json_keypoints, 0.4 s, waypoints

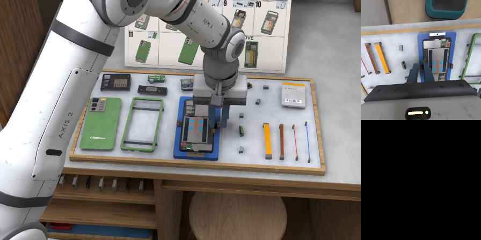R 535 -260 57, 0 0 -100, -14 99 0, 16. Base. Camera -281 -346 912, 68 14 -72, 19 -98 -1
{"arm": {"points": [534.9, -259.8, 177.5, 537.1, -277.6, 57.5, 532.2, -242.3, 57.5]}, "base": [0.0, 0.0, 0.000]}

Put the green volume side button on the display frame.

{"arm": {"points": [557.2, -306.7, 171.8, 561.2, -325.2, 51.8, 552.4, -288.2, 51.8]}}
